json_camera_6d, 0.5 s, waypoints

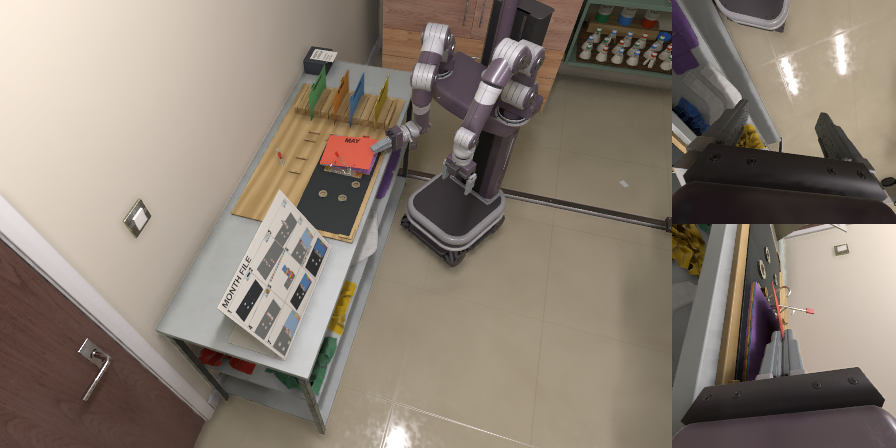R 154 -300 1949, -87 47 -13, -14 -51 -85, 5. L 437 -149 1757, 7 58 81, 65 59 -47, 94. Base. Camera 1482, -6 -58 -81
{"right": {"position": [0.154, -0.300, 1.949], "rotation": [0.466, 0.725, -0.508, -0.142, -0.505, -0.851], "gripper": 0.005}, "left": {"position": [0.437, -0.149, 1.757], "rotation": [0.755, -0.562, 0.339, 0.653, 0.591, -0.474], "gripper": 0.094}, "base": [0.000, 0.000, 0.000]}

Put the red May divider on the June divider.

{"right": {"position": [0.154, -0.294, 1.956], "rotation": [0.466, 0.718, -0.516, -0.158, -0.507, -0.848], "gripper": 0.000}, "left": {"position": [0.437, -0.149, 1.757], "rotation": [0.755, -0.561, 0.340, 0.653, 0.591, -0.474], "gripper": 0.094}, "base": [0.000, 0.000, 0.000]}
